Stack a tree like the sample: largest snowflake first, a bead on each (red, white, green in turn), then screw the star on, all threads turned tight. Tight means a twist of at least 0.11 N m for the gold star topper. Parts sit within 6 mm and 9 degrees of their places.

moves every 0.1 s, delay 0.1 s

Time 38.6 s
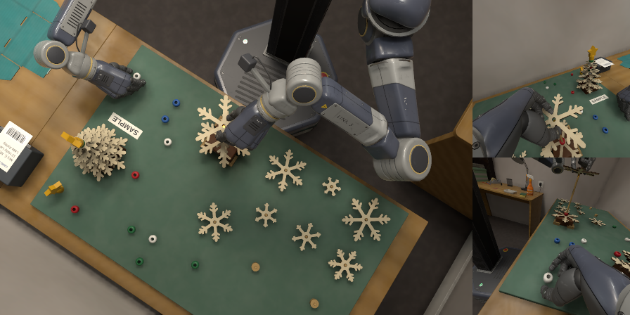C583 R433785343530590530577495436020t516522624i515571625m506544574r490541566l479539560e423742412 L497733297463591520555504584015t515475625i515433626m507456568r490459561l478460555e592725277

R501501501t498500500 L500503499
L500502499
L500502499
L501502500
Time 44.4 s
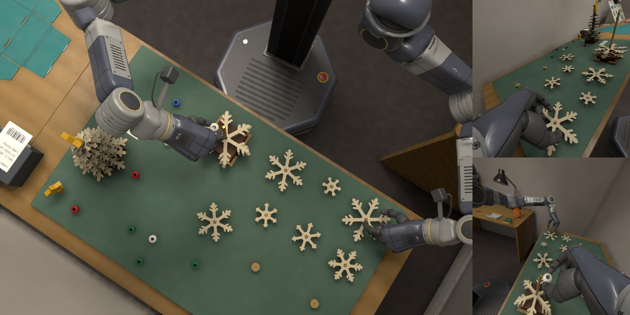C583 R490728294530590530577496437008t516529624i515561625m507544569r490541561l479540556e425710360 L592773244475590534586505550025t515481624i515425626m507457574r490460566l479461559e643739312

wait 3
R499500502 L498499502
R498500502
hold
R499499502
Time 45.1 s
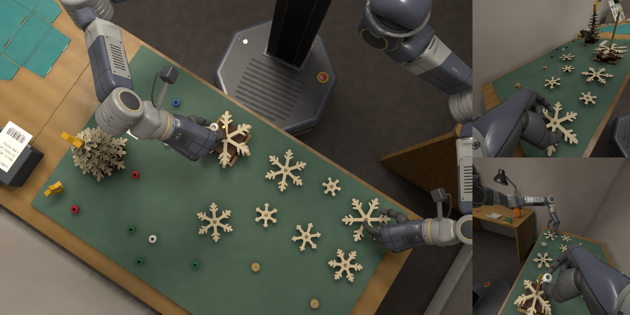C583 R490728294530591530577496437008t516529624i515561625m507544569r490541561l479540556e424710360 L592773244475591534586504550025t515481624i515425626m507457574r490460566l479461559e643739312

hold
hold
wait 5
R502500502 L497505500
R506501503 L495513499
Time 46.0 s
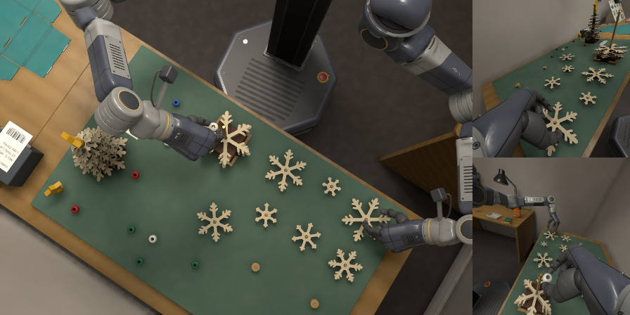C583 R490728295530591530577496437008t516529624i515561625m507544569r490541561l479540556e424710360 L592773244475591534586505550025t515481624i515425626m507457574r490460566l479461559e643739312

R509503504 L495518499
R509504505 L496520499
R507504505 L497518500
R505504504 L498514501e497504498
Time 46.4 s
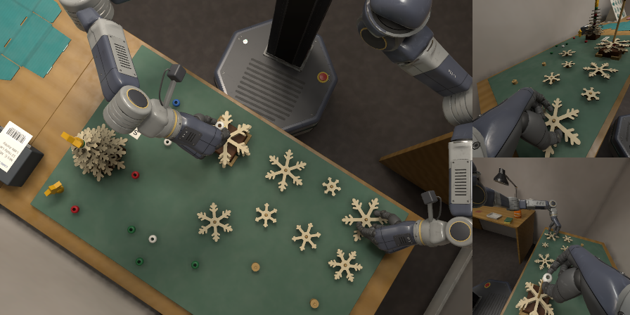C583 R494730296530591530577496437008t516529624i515561625m507544569r490541561l479540556e425711360 L590781243475590535586504550025t515481624i515425626m507457574r490460566l479461559e641743311

R503504503 L499509501e499501499
R502504502 L500505501
R501504501
R501504500
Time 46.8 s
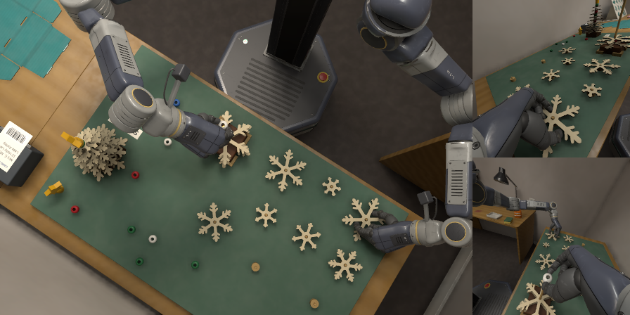C583 R495732296530591530577496437008t516529624i515561625m507544569r490541561l479540556e424712360 L589785243475591534586505550025t516480624i515425626m507457574r490460566l479461559e641744311

R501503500 L499502502
R500502500
R500502501
R499503502 Lt498500500
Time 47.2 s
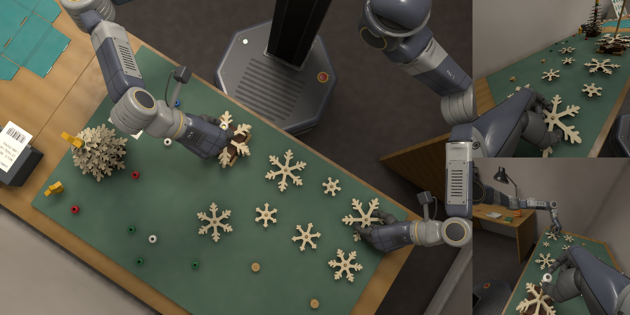C583 R496733296530590530577496437008t516529624i515561625m507544569r490541561l479540556e425713360 L589785243475591534586504550025t516480624i515425626m507457574r490460566l479461559e641744311

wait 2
Lt498501500
hold
R500500501
R500507501 L500498502
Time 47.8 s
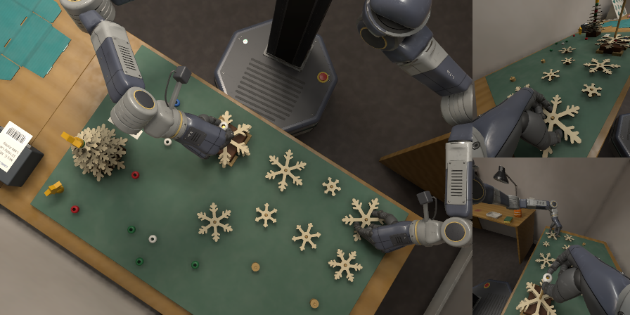C583 R495734296530590530577496437008t516529624i515561625m507544569r490541561l479540556e424714360 L589785243476591535586504550025t515481624i515425626m507457574r490460566l479461559e640744311

R500516501 L500495502
R500526501e499513503 L500494501
R499534502e499517504 L500495501t501496500i500506499
R499538502e499519505 Lt501495500i500507500
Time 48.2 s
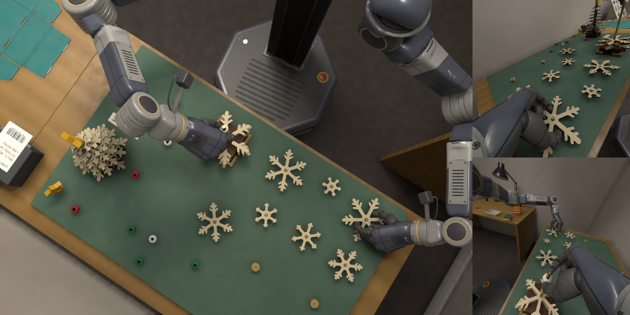C583 R496743296530590530577496437008t516529624i515561625m507544569r490541561l479540556e424717361 L589783243475591534586504550025t514481624i515425626m507457574r490460566l479461559e641744311

R499539501e500521505 Lt501495500i500506500
R499537501e501520504 Lt501496500i500505500
R500535501e502519503 Lt500496500i500502500
R500530501e502516503 L499500502t500496500
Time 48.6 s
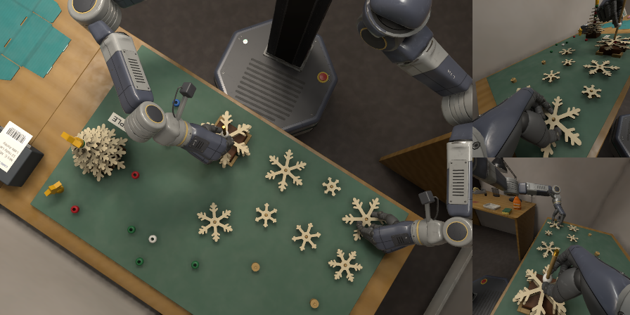C583 R495760296530590530577496437008t516529624i515561625m507544569r490541561l479540556e424726363 L590783243475591534586505550017t515476624i515431626m507457574r490460566l479461559e641744311

R499523502 Lt500495500
R499516502 L500501502t501497499i501506499m500500499
R500509501t501504499i500497499l500500499 Lt501497499i501508498m500500497r500500498l500499498
R499504501t500501500i500499500l500500499 L499501501t501496499i501509498r500500497
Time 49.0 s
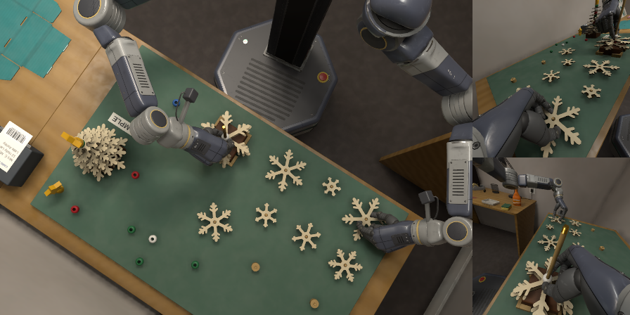C583 R496769296530590530577496437008t516529624i515561625m507544569r490541561l479540556e425732364 L590783243475591534586505550015t515474624i515431626m507457574r490460566l479461559e641744312

Rt500499500i500501500l500500501 Li501507498m500500497l501500497
Rt500498500i500502500l500500501 Lm500500497r500500498l500500498
Rt500496500i500503500
Rt500495500i500504500 Li500506499m500500498r499499498l500499499
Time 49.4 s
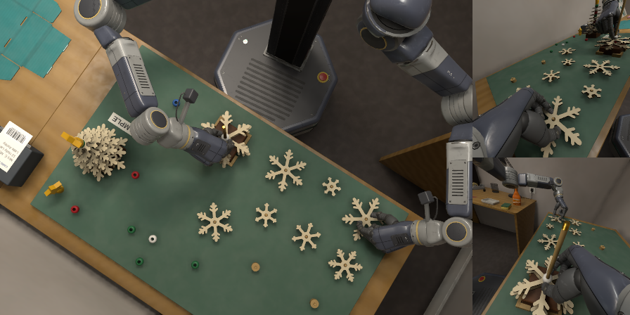C583 R495770296530590530577496437011t516527625i515563626m507544569r490541561l478540556e425733364 L589784243475591534586505550015t515474624i515433625m507456570r491460562l479461556e641744311

Rt500495500i500508500m500500502r500500502l500500501
Rt500497500l501499502
Rm500500502r500499503l501499503
Rt499500500m500500502r500500502l500500502
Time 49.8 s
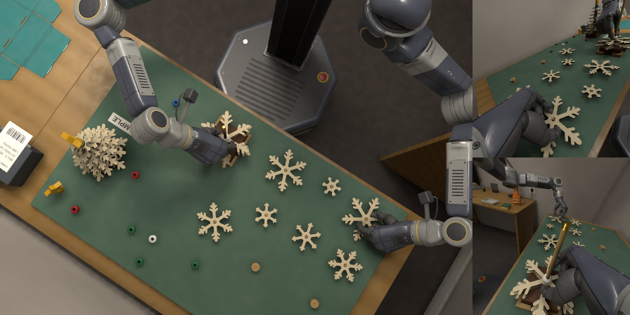C583 R495770296530591530577496437020t516522625i516570626m507544571r490541563l479539557e425733364 L589783243475591534586505550015t515474624i515433625m507456569r490459561l478460555e641744311

Rm500500502r500500502 L500499502
R499499502m500500502l500500501 L500495502
R499498502 L499488502
R499492502m500500502r500500501 L494478505500499500500
R498486501 L487470508500498500500
